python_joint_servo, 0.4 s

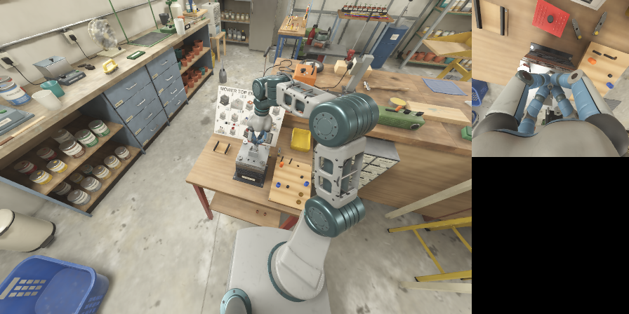R joints 27 -62 21 90 -1 69 163, 540 159 199, 0 0 -100, -61 -79 0, 6, tips 0 -12 158, 12 0 157, 0 13 158, -13 0 157. Torso joints 579. Base. Camera 14 175 747, 60 10 -80, 16 -99 0
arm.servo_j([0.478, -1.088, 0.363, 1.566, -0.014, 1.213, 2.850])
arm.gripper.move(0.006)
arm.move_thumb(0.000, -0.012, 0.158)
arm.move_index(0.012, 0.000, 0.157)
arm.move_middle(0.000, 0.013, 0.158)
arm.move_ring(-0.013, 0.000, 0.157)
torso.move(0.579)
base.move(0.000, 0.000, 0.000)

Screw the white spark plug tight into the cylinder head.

arm.servo_j([0.478, -1.089, 0.362, 1.564, -0.012, 1.214, 2.845])
arm.gripper.move(0.013)
arm.move_thumb(0.000, -0.017, 0.157)
arm.move_index(0.017, 0.000, 0.157)
arm.move_middle(0.000, 0.018, 0.157)
arm.move_ring(-0.018, 0.000, 0.156)
